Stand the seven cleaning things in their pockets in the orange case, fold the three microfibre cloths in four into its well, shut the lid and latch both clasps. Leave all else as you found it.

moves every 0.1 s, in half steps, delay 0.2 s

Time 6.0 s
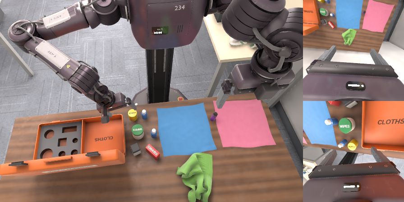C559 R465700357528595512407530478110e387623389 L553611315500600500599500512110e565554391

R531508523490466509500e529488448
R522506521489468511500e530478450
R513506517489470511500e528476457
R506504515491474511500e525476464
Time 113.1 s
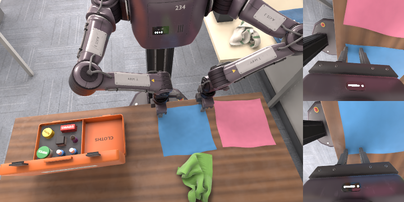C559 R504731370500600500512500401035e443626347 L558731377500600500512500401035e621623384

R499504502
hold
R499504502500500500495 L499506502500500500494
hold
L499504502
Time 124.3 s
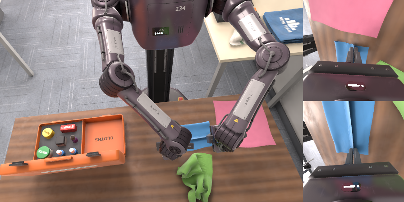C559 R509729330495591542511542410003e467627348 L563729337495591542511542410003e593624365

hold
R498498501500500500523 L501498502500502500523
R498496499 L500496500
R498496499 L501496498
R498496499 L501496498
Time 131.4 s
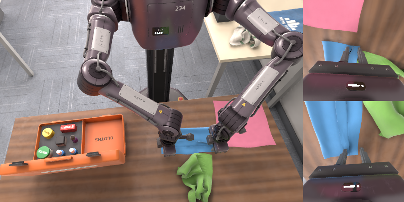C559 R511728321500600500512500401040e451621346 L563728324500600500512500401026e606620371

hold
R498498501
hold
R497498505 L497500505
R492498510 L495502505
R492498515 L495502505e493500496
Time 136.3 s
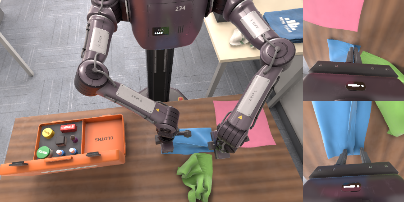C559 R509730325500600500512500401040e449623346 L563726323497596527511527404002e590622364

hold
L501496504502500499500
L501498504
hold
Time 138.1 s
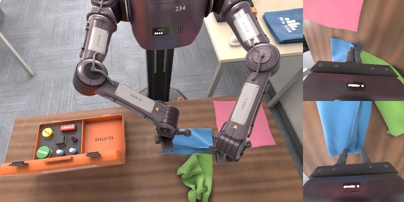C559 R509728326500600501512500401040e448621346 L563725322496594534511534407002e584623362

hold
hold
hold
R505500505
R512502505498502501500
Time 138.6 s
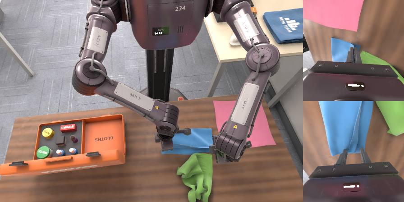C559 R509727326500600500512500401040e447621346 L563725322496594534511534407002e584623362

R511506503
R511506503
R507506504
R504506501
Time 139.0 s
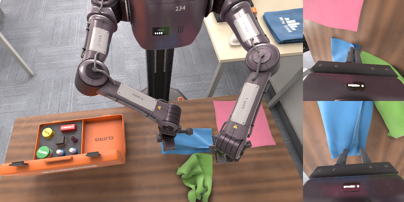C559 R511729327500600500511500401040e450622346 L563725322496594534511534407002e584623362

hold
R499500498
R500498492
R499498488
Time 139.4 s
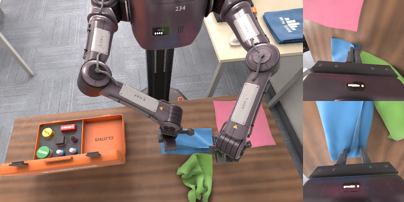C559 R512730326500600500511500401040e451623346 L563725322496594534511534407002e584623362

R498498486
R498498486
R496498485
R494496485
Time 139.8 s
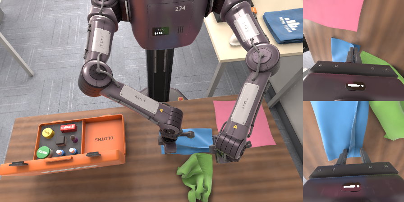C559 R512730323500600500511500401040e452623346 L563725322496594534511534407002e584623362

R494496485
R494496487
R494498485
R493498483
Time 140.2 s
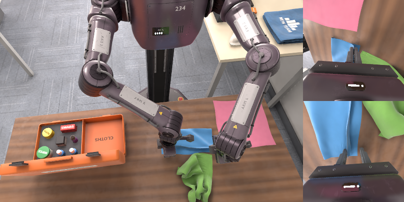C559 R511729319500600500511500401040e452623346 L563725322496594534511534407002e584623362

R496496485
R498496484
R497496488
R496496493
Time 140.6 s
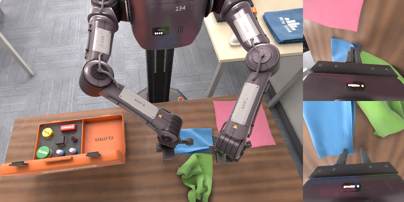C559 R510729315500600500511500401040e453623346 L563725322496594534511534407002e584623362

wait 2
R501498502
hold
R499496502
R499488504
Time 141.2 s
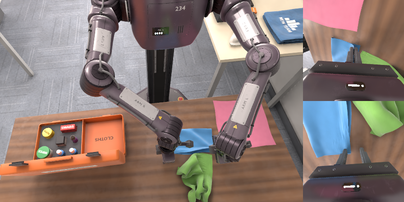C559 R510728314500600500511500401040e453623346 L563725322496594534511534407002e584623362

R499480504 L501502504502500501500
R497472505e501482498 L502506506506500500500
R497466505 L502506506508500500500
R499468504 L501506504508500500500e442518493
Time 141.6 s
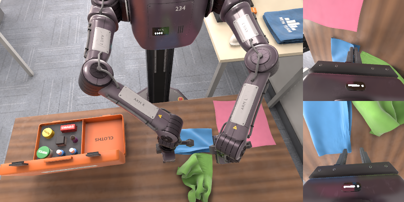C559 R510725314500600500511500401040e452620346 L564726322496593536511536408002e582624362

R499476504 L501506502507500502500e445518495
L501502502504500501500e456518498
R499496502 L501500504504500501520e467512501
Le477508500
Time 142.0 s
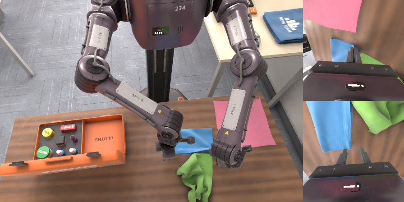C559 R509720315500600500511500401040e451617346 L564728322495591541511541410002e572627361

L501496504
L501494504
Le496496499
L499496504
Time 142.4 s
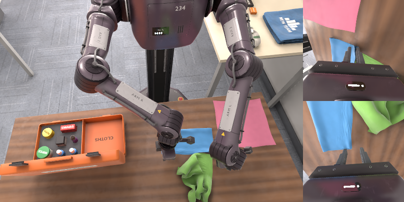C559 R509720315500600500511500401040e451617346 L564727321495590542511543410022e570628361

L501494504
L501494504
L501494502
hold
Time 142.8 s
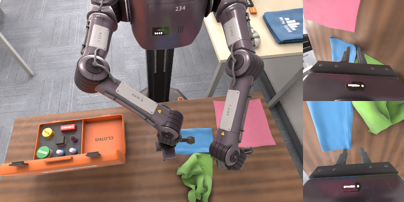C559 R509720315500600500511500401040e451617346 L564727321495590542511543410022e570626360

L499496504e485516504
Le486514502
hold
hold
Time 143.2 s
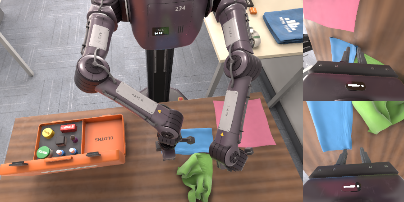C559 R509720315500600500511500401040e451617346 L564726320495590542511543410022e569628361

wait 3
L500496508
hold
L502498508
hold
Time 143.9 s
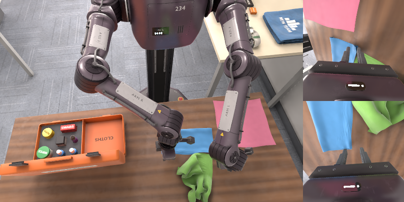C559 R509720315500600500511500401040e451617346 L564726320495590542511543410022e569627360

hold
R501496504500496500500 L499486504
R501492504500492500500 L499474504
R501488504500488500500 L499462504498502499500
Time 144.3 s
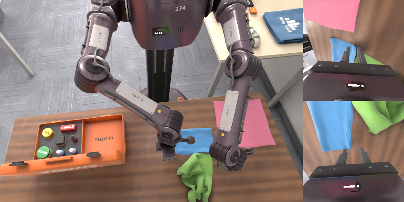C559 R510719315500600500513500401040e451617346 L564725320495590542511543410022e569627360

R502486506500484500503 L501458510496504499504
R502484506500480500500 L501464520492508502500
R502484508500480500500 L498472532486516502509
R502484508500480500500 L496476536482522503500
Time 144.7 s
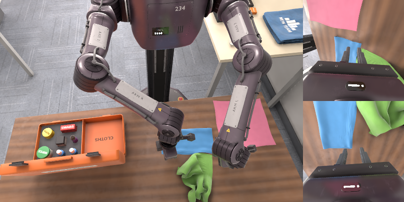C559 R510717315500600500525500403043e451614346 L564717321496592539507539408025e579618361

R502482506500478500500 L494478537480524503504
R502482506500478500500 L492480538480524503500
R502484506500480500500 L489480536480524503504
R502484506500480500503 L489482536480526503500
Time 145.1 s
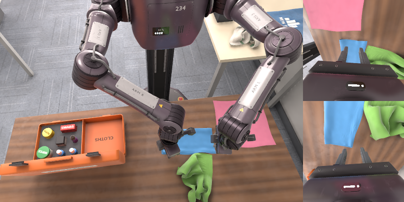C559 R511713316500600500540500408043e450611346 L563713328500597525490525404035e598608367

R502484506500480500500 L492480538480526503505
R502484506500480500500 L492480538480524503500
R502486506500482500500 L493480535480522503500e532480526
R501488504500488500500 L493484529484518502500e522482521
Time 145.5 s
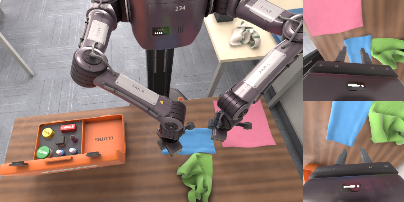C559 R511710317500600500554500416043e451609346 L561709336501600509471509405044e609603374

R499492504500492500500 L493488521490514501500
L495494512494508500500
L497496505498502501503
hold
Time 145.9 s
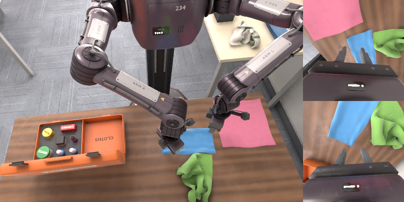C559 R512708318500600500560500420046e451607346 L560706340501600499460499408044e613600378

hold
hold
hold
hold
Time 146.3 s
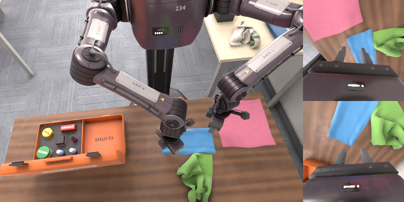C559 R511708318500600500560500420046e451607346 L560706340500600500461500408047e613600378

hold
L498500501
L498500499
L497500497
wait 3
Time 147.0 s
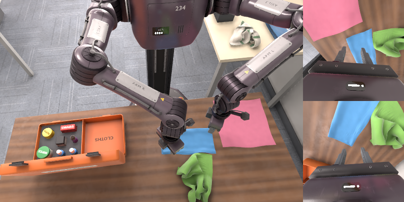C559 R511708317500600500560500420046e451607346 L560706340500600500461500408047e612600378

R502500501499494498500 L495500505497506497500
R507502502499488498500 L492502508495512495500
R509504504500482500500 L489506511492518492500
R513504503500478500500e523496500 L487508514489524489500
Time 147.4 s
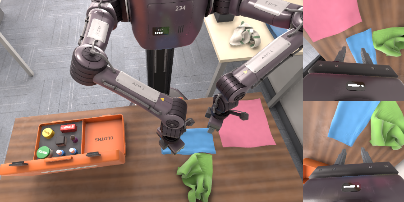C559 R512709317501600500563500423046e451607346 L559707340502600498457499410047e612600377

R515504502500476500500e529496500 L485510514488528487500
R515504502502474499500 L483510515486528487500
R516506504502474499500 L483510515487528489500
R515506502499476498500 L483508515489528489500
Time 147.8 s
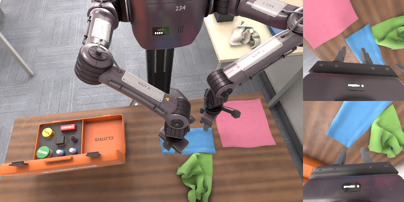C559 R516710318500600501577501436046e456606346 L556709343510599487439496421047e607599374

R518506503499476498500 L483508515488528487500
R516506504500476500500 L481508515486528487500
R515504502502474499500 L481508515487528489500
R515504502501474498500 L483510515489526489500e459502480
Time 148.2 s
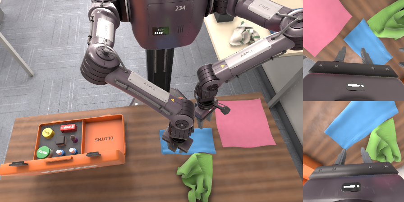C559 R520712318501600502587500451046e460607347 L553711346515596475423495437047e601600370

R518506503499476498500 L483510515488526487500
R516506504500476500500 L481508514486528487500
R518508503500476500500 L478510510487528489500
R520512505501476498500 L474512503487528491500e473524487
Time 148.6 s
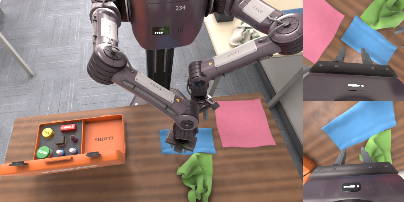C559 R524713318501600503595500469046e465607347 L549714349517591462411498455047e591601365

R524518506502476499500 L469514494488530493500e489538491
R527522507500478500500 L463518487489530497500e492534492
R527524509500478500500 L460518484489530497500e497532497
R527524507500480500500 L460518484489530497500e506536498
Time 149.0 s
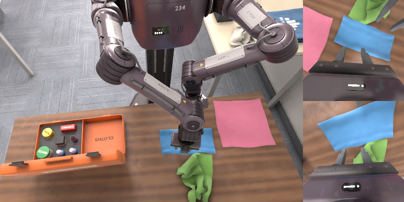C559 R529717319501600504599500487046e472610348 L542717347511586451403499476047e587607363

R523524508502482499500e531534508 L467522486489526499500e514534505
R519526507502486499500e521542507 L474524488492520500500e520532505
R510530506500492500500e514542505 L483526492496512499500e521534507
R502530506 L494528493e521538509
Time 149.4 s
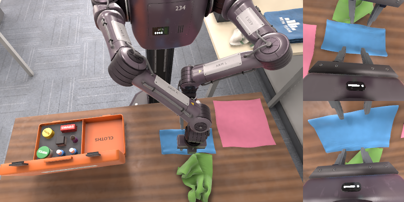C559 R535723320500600505600500501046e478616350 L535722344502582443400500496047e588615363

R499524504 L497524497e520530505
R497516503 L498516501e514520505
Re501514502 L498506501
L498500501498500501497
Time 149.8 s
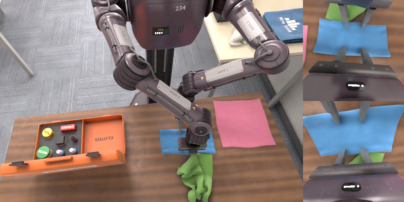C559 R535729321500600505600500503046e480621351 L535728342502582443400500498047e592622365

R498498501 L497500503500500500509
hold
L499498502500500500500
hold
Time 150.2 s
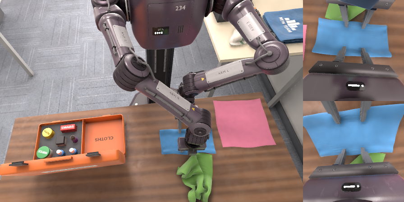C559 R535729321500600505600500503046e479622350 L534728342502582443400500498044e592623365

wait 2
R497500503
R497502503 L498500501
R499504502 L498502501
R499504502 L498504501
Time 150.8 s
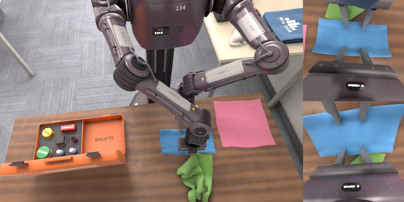C559 R535730321500600505600500503046e479622350 L535728342501582442400500498046e592622365

R499504504 L499502498
R499506504 L499502498
L499502498
R499504502 L499504498
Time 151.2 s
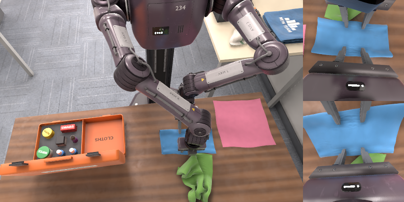C559 R535730321500600505600500502046e480622351 L535729342501582442400500498046e592623364

hold
hold
R499504502500500500490 L500504500500500500490
hold
hold
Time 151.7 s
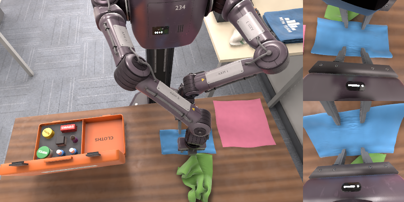C559 R535730321500600505600500502046e480623351 L534729341501582442400500498046e592622365

hold
hold
hold
R497504505502500499490 L498504501502500499490
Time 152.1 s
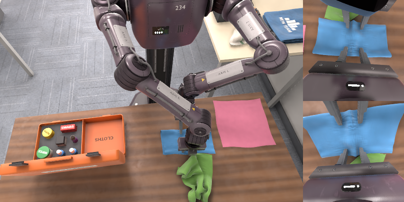C559 R535730321500600504600500502036e480623351 L535729341501581442400500498036e592622365

R497502503502500499490 L498504501502500499490
R497504503
L499502502500500500500
R497504503500500500491 L501504502500500500490
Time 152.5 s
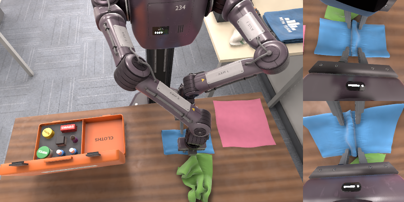C559 R535730321500600505600500502026e480623351 L534729341501582442400500498026e592622364

hold
hold
hold
hold
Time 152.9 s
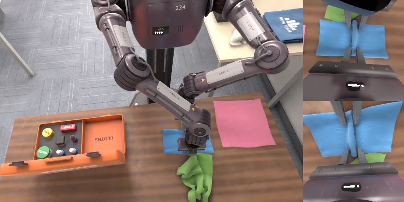C559 R535730321500600505600500502018e480623351 L534729341501582442400500498017e592622365

hold
R497504503500500500491 L498504501500500500493
hold
L501504502502500499493
hold
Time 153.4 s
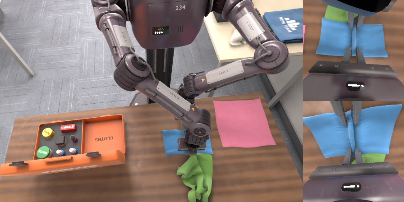C559 R535730321500600505600500502011e479622351 L534729341501581442400500498017e592622365

R497504505500500500495 L498504501500500500494
L498504501500500500494
R497504503502500499495
R497504503502500499495
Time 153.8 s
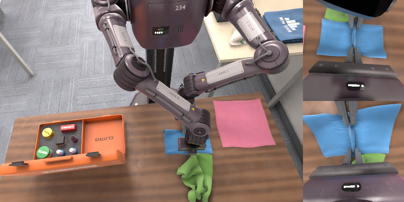C559 R535730321500600504600500502010e479622351 L534729341501581442400500498004e592622365

R497506503500500500495
hold
R497504503
hold
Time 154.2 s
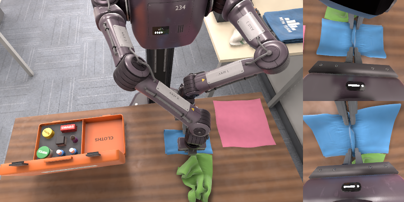C559 R535730321501600504600499502009e479622351 L534729341501581442400500498004e592622365

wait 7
R497506503
hold
R497504503
hold
L501506502
hold
hold
L499504502
R497506503
hold
R497504503
hold
L499506502
hold
hold
L499504502
hold
R497506503
hold
R497504503
hold
L501506502
hold
L499504502
hold
hold
R497506503 L499506502
hold
R497504503
hold
hold
L499504502
hold
hold
hold
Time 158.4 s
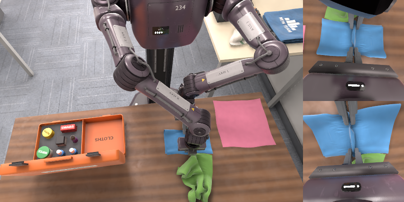C559 R535730321501600504600499502009e479622351 L534729341501581442400500498004e592623365

hold
R497506503
L501506502
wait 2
R497498503 L499498502
R497488503 L499488502
R497474503 L500474500
R499462504 L499462502
R499458504 L499458504
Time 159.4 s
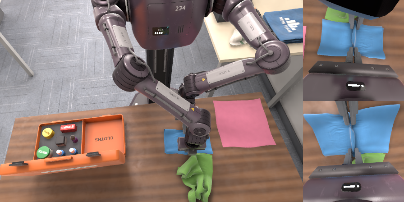C559 R535728320500600505600499502009e478621350 L535727341501582442400500498004e593621365

R497458503501500502500 L499458502
R496458501 L498458501502500499500
R499458502 L498458501
R499458502502500499500 L499460502
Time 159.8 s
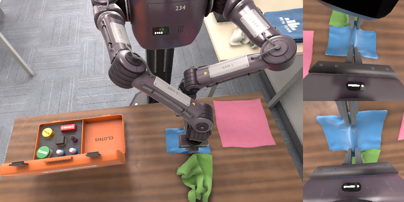C559 R535718321500600505600500502009e476615349 L535717341501582443400500498004e596617366

R497458503 L499458502
R497458503 L497458503
R499458502 L498458501499500498500e498472499
R499460502 L499460502
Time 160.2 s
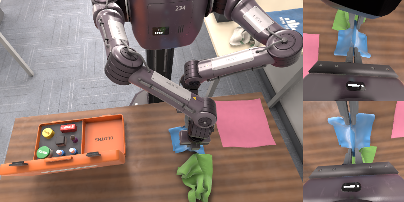C559 R535709321500600506600500502009e474609349 L535708341501582443400500498004e597612366

R496460501501502502500 L499458502500502500500
R491460505501508502500 L498458507500508500500
R488460510500514500500 L496462509500512500500
R486468510500514500500 L496470509500514500500
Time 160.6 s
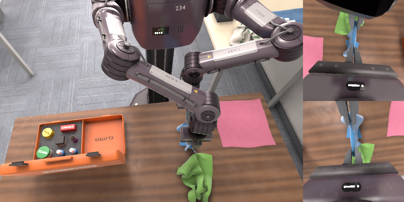C559 R535700321499600506600501500009e473604349 L535699341499582443400500501004e599606368

R488478508500512500500 L496478507500512500500
R491490507
hold
L499498502
